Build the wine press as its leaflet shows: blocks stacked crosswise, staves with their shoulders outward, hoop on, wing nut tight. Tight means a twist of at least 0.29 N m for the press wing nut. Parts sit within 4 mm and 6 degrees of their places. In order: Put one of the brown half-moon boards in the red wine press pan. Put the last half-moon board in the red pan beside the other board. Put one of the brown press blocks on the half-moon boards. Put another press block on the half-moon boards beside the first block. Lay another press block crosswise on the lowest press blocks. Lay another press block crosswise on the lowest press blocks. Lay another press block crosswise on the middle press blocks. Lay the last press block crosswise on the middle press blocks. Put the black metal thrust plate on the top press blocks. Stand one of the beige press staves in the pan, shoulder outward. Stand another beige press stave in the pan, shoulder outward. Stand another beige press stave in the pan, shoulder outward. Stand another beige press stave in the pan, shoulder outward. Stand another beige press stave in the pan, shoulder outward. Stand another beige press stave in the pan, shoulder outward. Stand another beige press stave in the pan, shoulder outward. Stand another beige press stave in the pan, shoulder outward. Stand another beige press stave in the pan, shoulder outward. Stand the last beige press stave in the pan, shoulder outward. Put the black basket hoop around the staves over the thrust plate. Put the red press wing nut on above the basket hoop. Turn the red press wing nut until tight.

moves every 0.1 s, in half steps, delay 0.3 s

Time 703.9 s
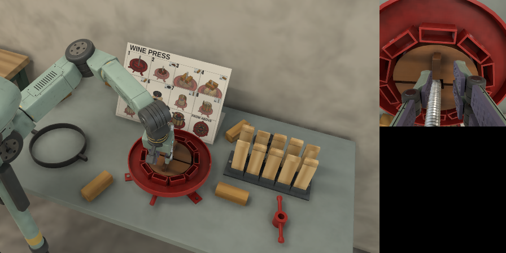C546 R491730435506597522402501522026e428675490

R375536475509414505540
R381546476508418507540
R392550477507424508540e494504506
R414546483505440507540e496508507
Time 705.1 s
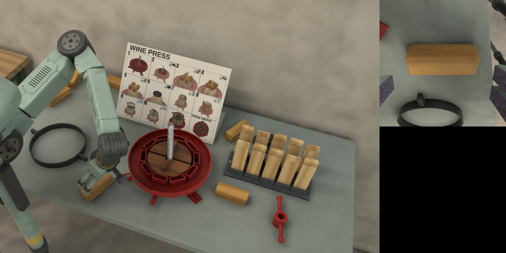C546 R443745425470593523439500421117e423668490

R478544515
R490556506
R498556499
R500548500
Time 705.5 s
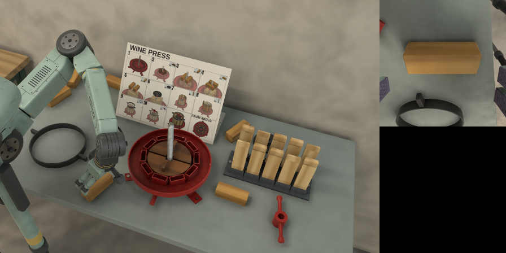C546 R440747426470593523439500421120e422669492

R500534500
R500518500499500497460
R500506500498500499460
R500502500500500500460
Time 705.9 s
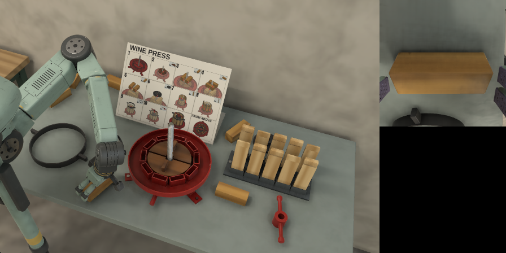C546 R439758427469592523439500421120e424674492

R500500500500500500460
R500500500500500500460
R500500500500500500490
R500500500500500500490
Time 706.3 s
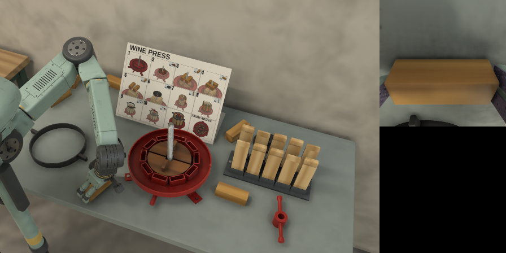C546 R439760427470593523439500421110e425675493

R500500500500500500490
R500496500
R500474500
R504446500
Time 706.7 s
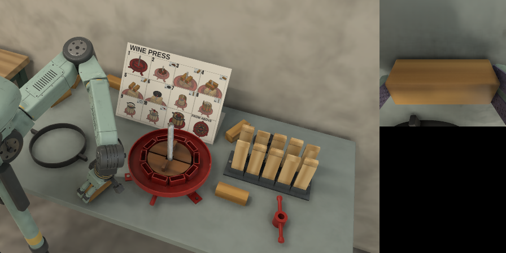C546 R439760427470593523439500421109e425675492

R519418499500498500500
R539402496500496500500
R568410492502494501500
R597424489502492501500
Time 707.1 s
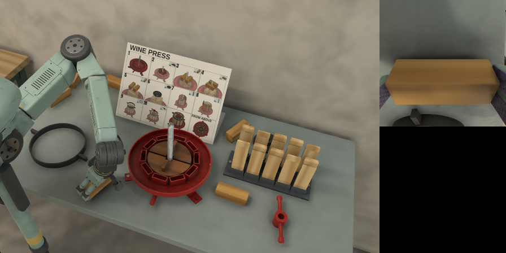C546 R439755427470593523439500421109e423673493

R616442488502492501500
R622456489500494500500
R626468491
R631476494
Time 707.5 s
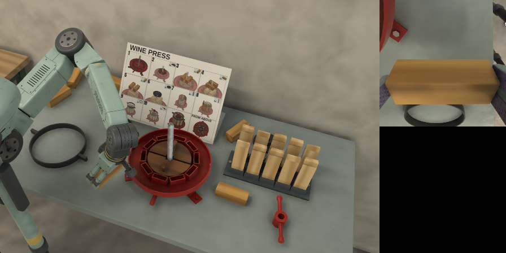C546 R452737426469593521442500418109e424665488

R632484501501502498500
R628490511
R625500525502498496500
R615508540502492496500
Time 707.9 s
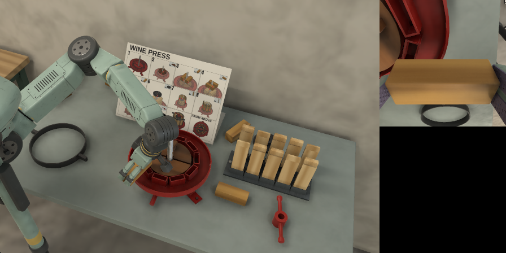C546 R478729424468593520445498417109e436666478

R586516560502480496500
R553520574503472499500
R522522576503468499500
R503518565501470498500
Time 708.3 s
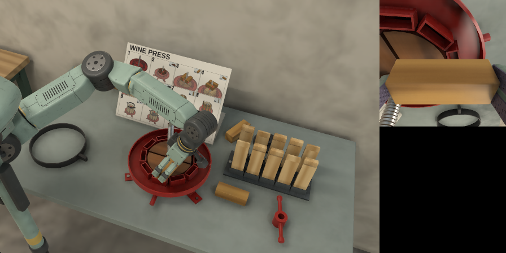C546 R502728429467593519447498415109e447672467

R496510537501482498500
R497504514
hold
hold
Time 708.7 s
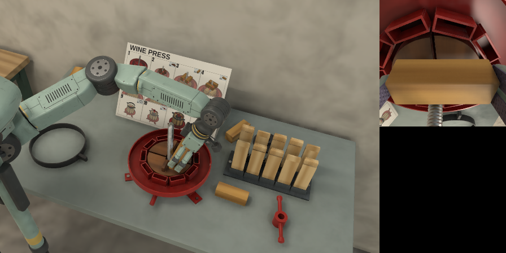C546 R509732443464593513465499406109e447675469

R496510503
R493524505
R495534504
R499532502
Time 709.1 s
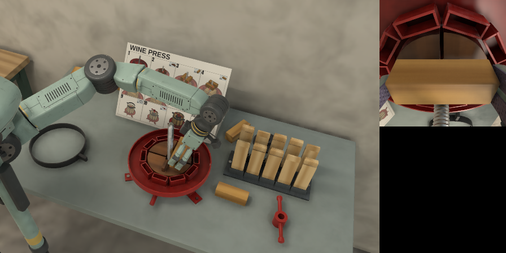C546 R508733445464593512468500405109e446676471

R500518500
R500506500
R500500500
hold
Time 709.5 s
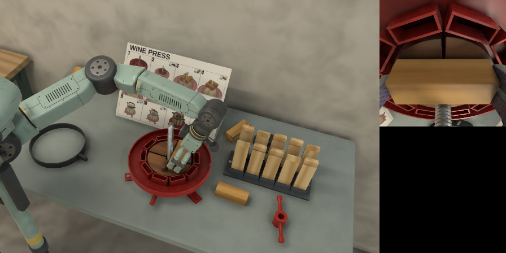C546 R508738445464593512468500405109e446678472

hold
hold
R500500500500500500514
hold
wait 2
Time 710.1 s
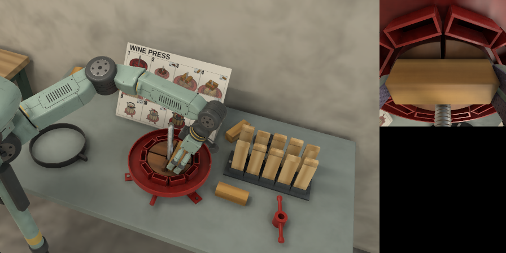C546 R508739445464593512468500405109e446678472

hold
hold
R500488500
R500464500
R495438504500504500500
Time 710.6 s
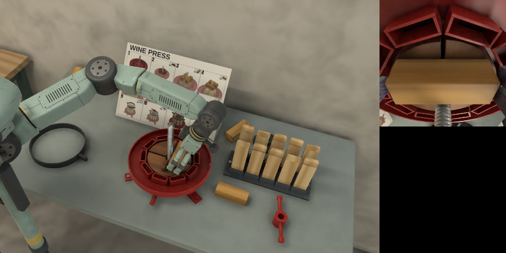C546 R508739445464593512468500405120e446678472

R486418513500508500500
R464414533500518500500
R439422558500532500500
R417442578500544500500
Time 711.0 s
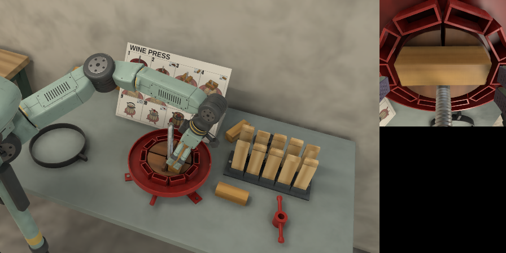C546 R507730446464593512466499406120e445675472

R403460590500550500500
R396474594501552503500
R394484595501552503500
R396490591499550502500
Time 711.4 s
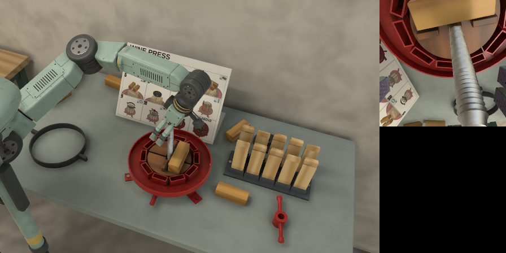C546 R494716458469593520445500417120e433665480

R395498588499548502500
R392504589499548502500
R390508588499548502500
R389510590499546502500
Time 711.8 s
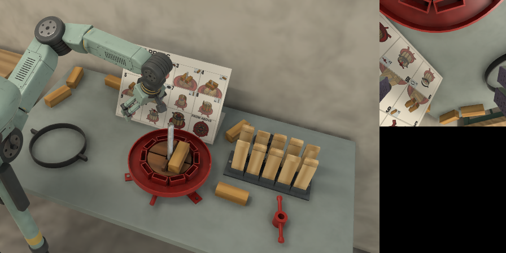C546 R472713476479593530418501442120e407660495

R391512591501546503500
R394514590502546501500
R395518593500546500500e331540480
R402520592500542500500e344538465
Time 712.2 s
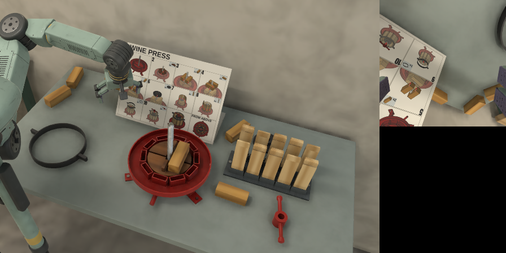C546 R450714494490593536404500472120e376664504

R407522595501542503500
R427532599499540502500
R455546608500538500500
R486558613500536500500
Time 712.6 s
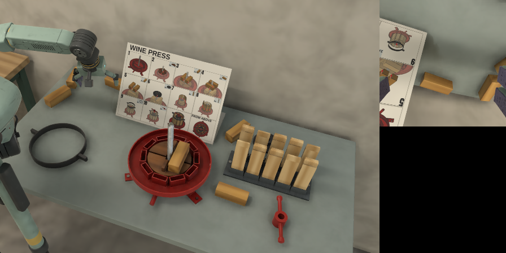C546 R428718513502593537400501505120e342673501

R516568613502532501500
R541572609502528501500
R557574604503524499500
R559566587503518499500
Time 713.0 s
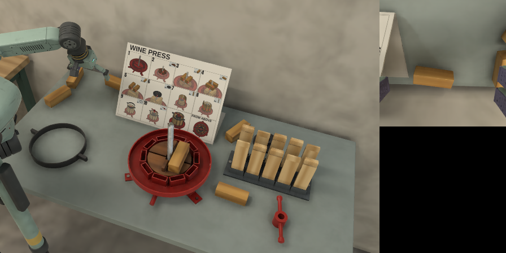C546 R420728535512593534405500532120e326687497

R556554569503514499500
R541534543503508499500
R521516520
hold
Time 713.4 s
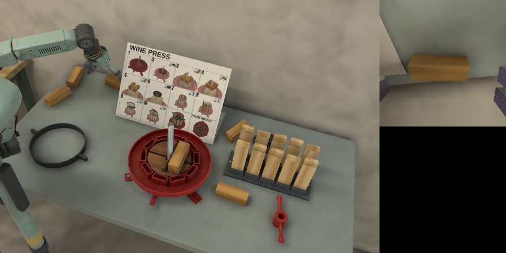C546 R430742555517593532411500546120e335696503

hold
hold
hold
R511510517500498500500e519514508
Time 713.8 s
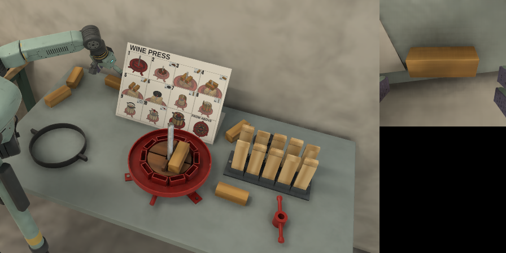C546 R434745559518593533412500548120e340698505

R519522531500496500500e532514513
R517542527e524522511
R507552513
R501556503
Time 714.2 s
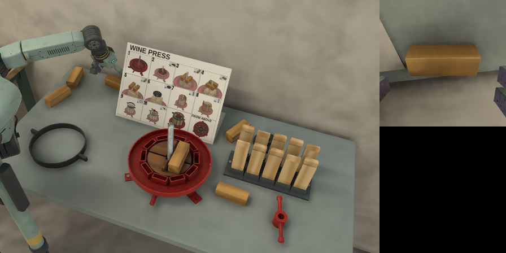C546 R435746562518593533412500548120e341699506

R500550500
R500536500
R498520499500500500460
R500506500500500500460
